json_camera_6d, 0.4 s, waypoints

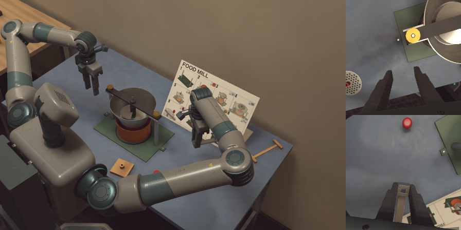R 97 114 1714, -4 69 72, -28 -70 66, 24. L -362 -116 1841, -4 69 72, 72 52 -46, 47. Base. Camera 1498, 4 -69 -73
{"right": {"position": [0.097, 0.114, 1.714], "rotation": [-0.958, 0.180, -0.221, -0.283, -0.699, 0.657], "gripper": 0.024}, "left": {"position": [-0.362, -0.116, 1.841], "rotation": [0.697, -0.499, 0.515, 0.716, 0.525, -0.460], "gripper": 0.047}, "base": [0.000, 0.000, 0.000]}

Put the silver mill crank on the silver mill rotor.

{"right": {"position": [-0.018, -0.004, 1.720], "rotation": [-0.993, -0.104, 0.050, 0.110, -0.714, 0.692], "gripper": 0.000}, "left": {"position": [-0.362, -0.116, 1.841], "rotation": [0.697, -0.499, 0.515, 0.716, 0.524, -0.461], "gripper": 0.047}, "base": [0.000, 0.000, 0.000]}
